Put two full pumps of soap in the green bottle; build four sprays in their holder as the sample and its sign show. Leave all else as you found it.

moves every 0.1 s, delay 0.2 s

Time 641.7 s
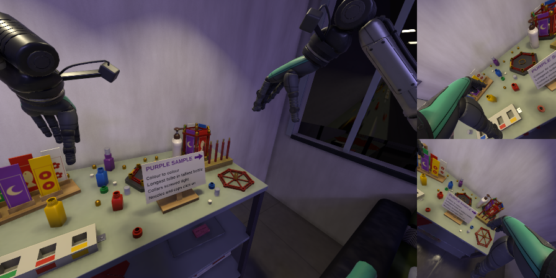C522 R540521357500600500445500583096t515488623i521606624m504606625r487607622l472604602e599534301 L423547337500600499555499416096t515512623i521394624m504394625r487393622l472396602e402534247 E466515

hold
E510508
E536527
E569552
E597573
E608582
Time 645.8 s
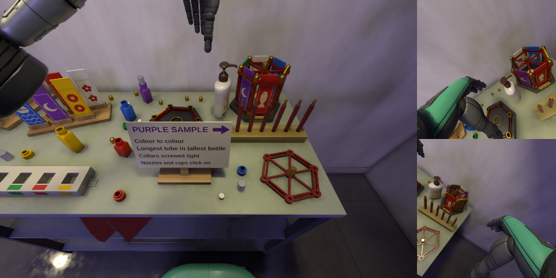C549 R605511314500600500500500600096t515488623i521606624m504606625r487607622l472604602e622523234 L496537362499600499499499400096t515512623i521394624m504394625r487393622l472396602e428523298 E500540

hold
hold
hold
hold
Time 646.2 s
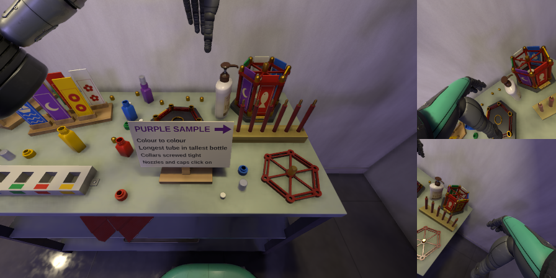C549 R605511314501600500500500600096t515488623i521606624m504606625r487607622l472604602e623523235 L496537362500600499500499400096t515512623i521394624m504394625r487393622l472396602e429524299 E500540

hold
R499500500
R495502505
R488506513500501499500
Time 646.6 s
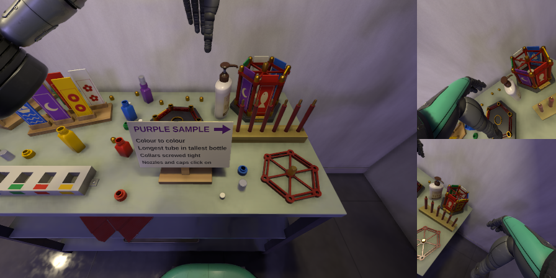C549 R605511314501600500500500600096t515488623i521606624m504606625r487607622l472604602e623523235 L496537362500600499500499400096t515512623i521394624m504394625r487393622l472396602e429524299 E500540

R478511522500502498500
R469517528e497497518
R463521530e495498523
R463524528500500501500e495500521
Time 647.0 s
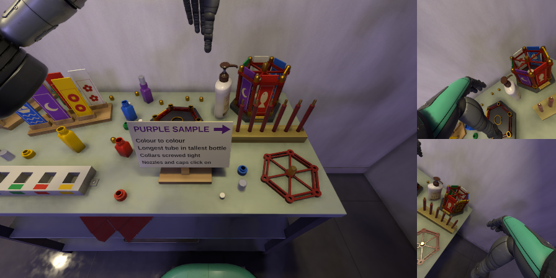C549 R598515321502600500502500600096t515488623i521606624m504606625r487607622l472604602e622521240 L496537362500600499500499400096t515512623i521394624m504394625r487393622l472396602e429524299 E500540

R467522522501499502500e496502517
R474517515e497504513
R485509508
R494503502500500501500
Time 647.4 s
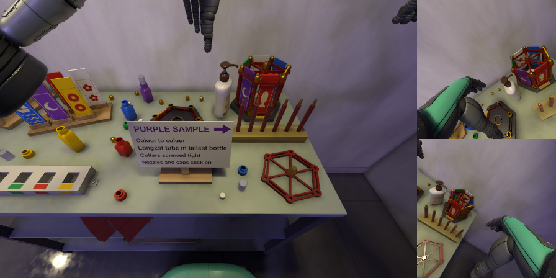C549 R583524331501600500501500600096t515488623i521606624m504606625r487607622l472604602e620522247 L496537362500600499500499400096t515512623i521394624m504394625r487393622l472396602e429523298 E500540

hold
hold
hold
hold
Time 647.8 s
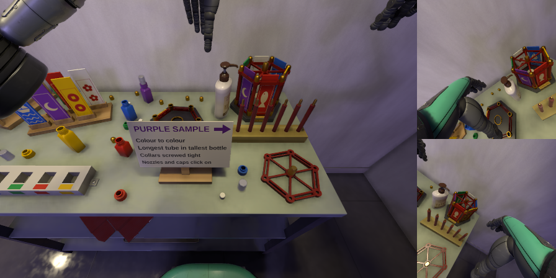C549 R581526333500600500501500600096t515488623i521606624m504606625r487607622l472604602e620522248 L496536362500600499500499400096t515512623i521394624m504394625r487393622l472396602e429523299 E500540

R500500500
Lr500504501
Li501500500m501500500r500524499l501512505
Li502500500m502500500r501558481l504543504
Lr502560455l507563481
Li502500500r503539449l506551456
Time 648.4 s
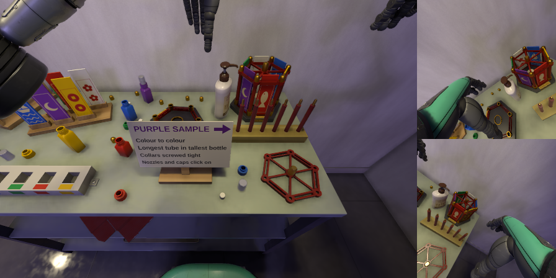C549 R581526333500600500501500600096t515488623i521606624m504606625r487607622l472604602e620522248 L496537362500600499500499400096t515512623i522395624m505394625r487421620l473411608e429523299 E500540

Ll503524456
Ll500502475
Ll500499494
L501501501t500497501i500507501m500504500r500500497l500499497
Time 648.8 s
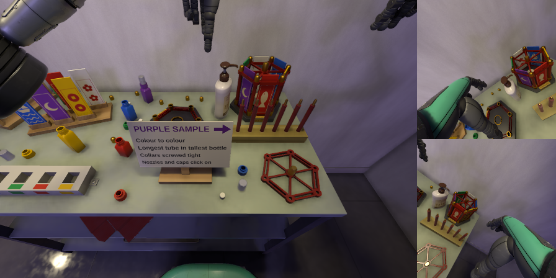C549 R581526333500600500501500600096t515488623i521606624m504606625r487607622l472604602e620522248 L496537362500600499500499400096t515512623i524395624m506394625r490460570l478462563e429523299 E500540

L503504507t500491501i500512501m500509500
L506507513500500499500t500489501i500514501m500512500
L509511518t500488500i500512500m500512500
L511513522500499499500t500489500i500511500m500512500
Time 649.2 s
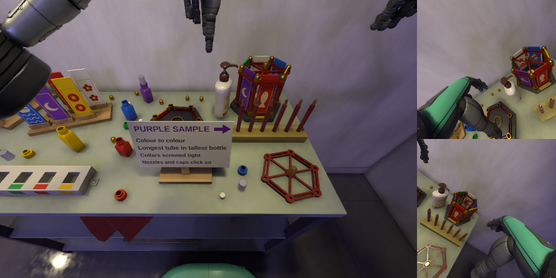C549 R581526333500600500501500600096t515488623i521606624m504606625r487607622l472604602e620522248 L497538364500600499499499400089t515506624i524404626m506400625r490460567l478461560e430524299 E500540

L512514524501499498500t500488500i500510500m500512500
L513514525501499498500t500493500i500504500m500510500
L513515525t500495500i500503500m500505500
L513515526501499499500t500496500m500503500
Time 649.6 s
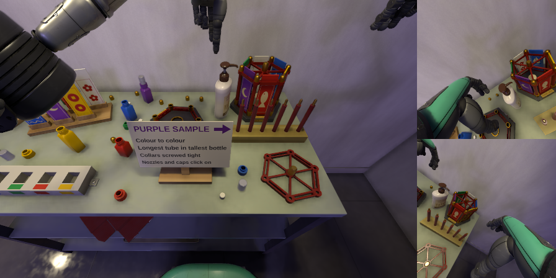C549 R581526333500600500501500600096t515488623i521606624m504606625r487607622l472604602e620522248 L503544375502600499501499400059t515491624i524418626m506417625r490460567l478461560e440525300 E500540

L513515526501499498500t500493500i500504500m500503500r500499499l501500499e528495497
L512514524t499500500i500501500m500501500e530491495
L510513520t500499500e531492493
L508512515501500499500e527496493
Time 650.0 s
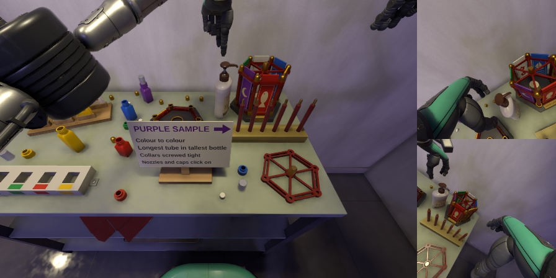C549 R581526333500600500501500600096t515488623i521606624m504606625r487607622l472604602e620522248 L508551386504600499501499400051t515486624i524421626m506420625r490460566l479461559e453523298 E500540

L504512509e513501496
L501510503501499499500e500503501
L500505501
L499501500
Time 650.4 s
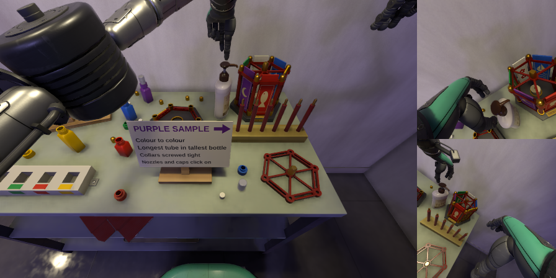C549 R581526333500600500501500600096t515488623i521606624m504606625r487607622l472604602e620522248 L510556390505600499501499400052t515487624i524420626m506420625r490459566l479461559e460522297 E500540

hold
hold
L501508500
L500516501e495504501
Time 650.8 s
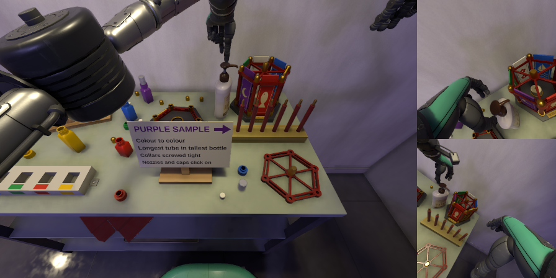C549 R581526333500600500501500600096t515488623i521606624m504606625r487607622l472604602e620522248 L510557390505600500502500400052t515487624i524420626m506420625r490459566l479461559e459523297 E500540

L500519501500501500500
L500517501
L500518500
L500517500
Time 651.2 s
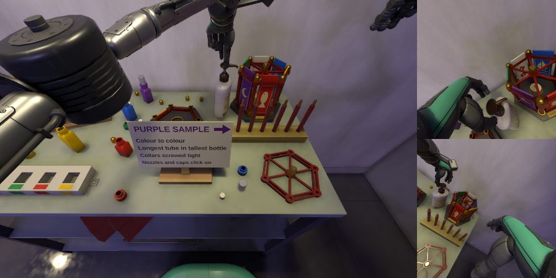C549 R581526333500600500501500600096t515488623i521606624m504606625r487607622l472604602e620522248 L511564390505600500502500400052t515487624i524420626m506420625r490459566l479461559e457526298 E500540

L500518500
L500517500
L500517499
L499515500
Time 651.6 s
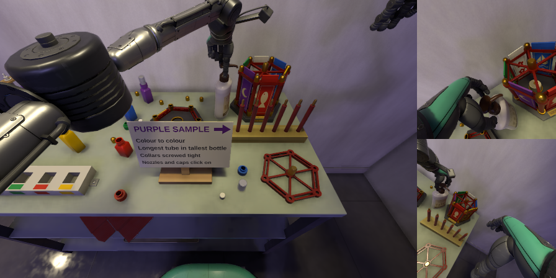C549 R581526333500600500501500600096t515488623i521606624m504606625r487607622l472604602e620522248 L511572390505600500501500400052t515487624i524420626m506420625r490459566l479461559e456530298 E500540

L499509500
hold
hold
hold
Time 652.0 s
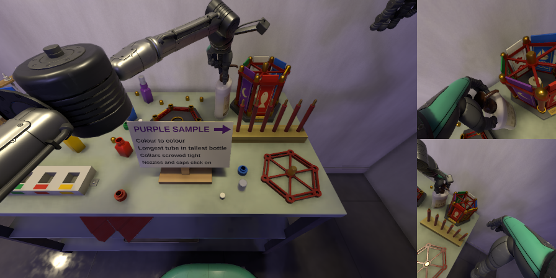C549 R581526333500600500501500600096t515488623i521606624m504606625r487607622l472604602e620522248 L510576390505600500502500400052t515487624i524420626m506420625r490459566l479461559e455532299 E500540

hold
hold
hold
L501499500
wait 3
L498500499t500497500i500503500m501503500
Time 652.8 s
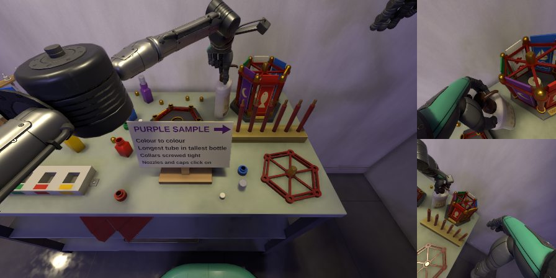C549 R581526333500600500501500600096t515488623i521606624m504606625r487607622l472604602e620522248 L511576390505600500501500400052t515487624i524420626m506420625r490459566l479461559e456532299 E500540

Lt500495500i500505500m501505500
Li500505500m500505500
L500500500t500496500i500506500m500505500
Lt500496500i500506500m500505500
